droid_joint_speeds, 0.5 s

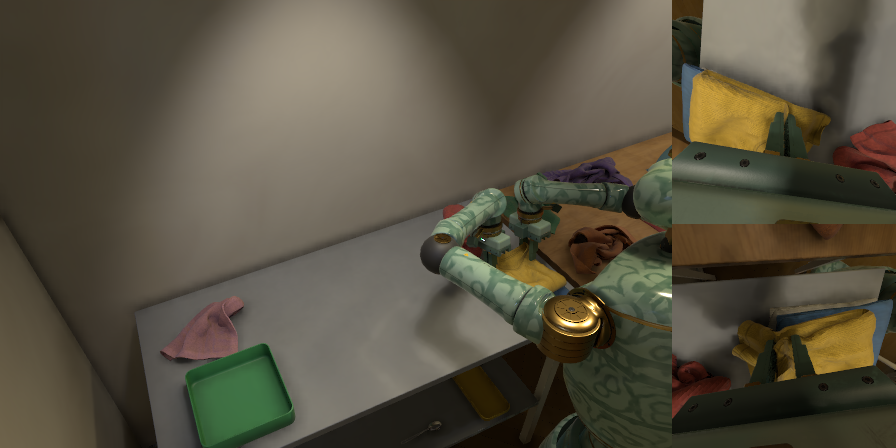R joints 83 17 -75 86 128 -129 15, 492 -59 70, -20 0 -98, -97 -13 20, 22. L joints 99 21 -97 87 134 -105 16, 490 76 74, -24 -1 -97, 96 13 -24, 4. Torso joints 240. Base. Camera -316 860 1152, 71 -28 -64, -41 -91 -6

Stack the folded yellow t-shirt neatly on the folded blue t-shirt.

[-0.03, 0.01, 0.04, 0.05, -0.03, -0.04, 0.04, 0.70, 0.00, 0.00, 0.00, 0.00, 0.00, 0.00, 0.00, 0.99, 0.000, 0.000, 0.000, 0.000]
